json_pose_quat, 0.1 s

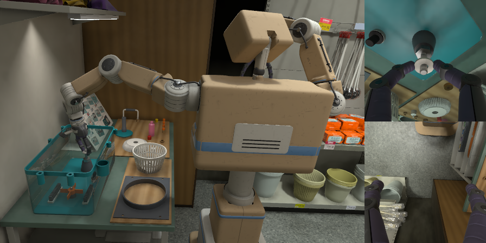R 390 -119 474, 0 0 -100, 0 100 0, 126, tips 0 -74 146, 0 74 147. L 228 683 103, 12 -12 -98, 71 70 0, 26, tips 0 20 147, 0 -22 147. Base. Camera -874 323 711, 93 -7 -37, -4 -100 7
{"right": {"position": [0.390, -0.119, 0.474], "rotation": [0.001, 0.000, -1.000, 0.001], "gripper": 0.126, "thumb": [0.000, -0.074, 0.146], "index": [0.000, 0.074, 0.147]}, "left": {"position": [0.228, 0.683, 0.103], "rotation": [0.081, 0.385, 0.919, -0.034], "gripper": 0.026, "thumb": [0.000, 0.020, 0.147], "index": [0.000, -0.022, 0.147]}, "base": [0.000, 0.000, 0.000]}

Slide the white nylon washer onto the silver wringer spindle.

{"left": {"position": [0.228, 0.683, 0.097], "gripper": 0.011, "thumb": [0.000, 0.015, 0.145], "index": [0.000, -0.015, 0.145]}}
